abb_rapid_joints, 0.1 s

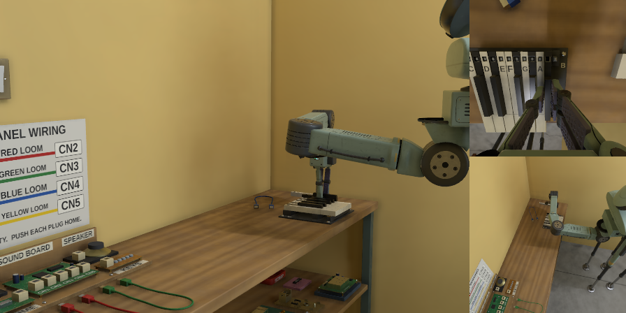R joints 2 97 87 95 82 93 -80, 569 -409 62, 0 0 -100, -30 -96 0, 11. Torso joints 618. Base. Camera 379 1469 440, 25 -96 -14, -97 -25 0
MoveAbsJ [1.9,97.4,86.5,95.2,82.3,92.5,-80.3], vmax, fine, tool0;
g_MoveTo 11.5;
Set_torso [618.1];
Set_base [0.0,0.0,0.0];

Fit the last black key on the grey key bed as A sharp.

MoveAbsJ [2.0,97.0,86.9,95.1,82.7,92.1,-80.1], vmax, fine, tool0;
g_MoveTo 0.3;
Set_base [0.1,0.0,0.0];
